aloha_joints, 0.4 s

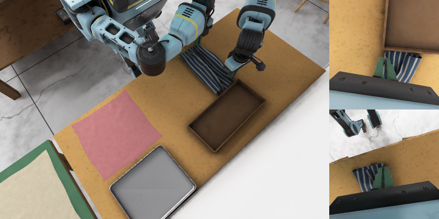R joints 118 -7 -87 100 86 -95 112, 341 117 37, 1 -2 -100, 8 100 -2, 4. L joints 132 23 -106 83 101 -79 -126, 571 110 36, -1 0 -100, -8 -100 1, 7. Torso joints 337. Base. Camera 783 -405 796, -33 22 -92, 63 77 -4
[2.299, 0.396, -1.846, 1.457, 1.767, -1.387, -2.204, 0.06, 2.052, -0.125, -1.525, 1.753, 1.502, -1.659, 1.949, 0.04, 0.337, 0.000, 0.000, 0.000]

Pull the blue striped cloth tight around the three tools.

[2.345, 0.370, -1.860, 1.447, 1.808, -1.401, -2.197, 0.07, 2.085, -0.097, -1.496, 1.783, 1.547, -1.666, 1.952, 0.05, 0.336, 0.000, 0.000, 0.000]
